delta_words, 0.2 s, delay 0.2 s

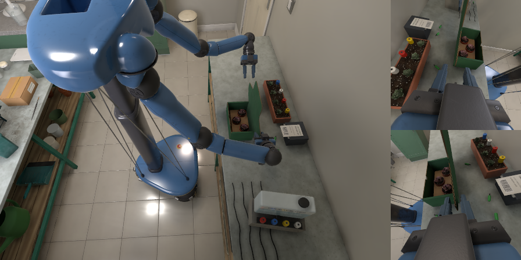R 300 995 565, -2 57 82, 100 0 2, 25. L 294 961 965, 1 57 -82, -100 0 -1, 40. Base. Camera 1161, -3 85 52, 100 4 0

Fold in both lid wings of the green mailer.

R left 1 down 1 away 3 tipaway 0 close 19 L left 1 down 27 near 50 tipaway 0 close 34 B500500500
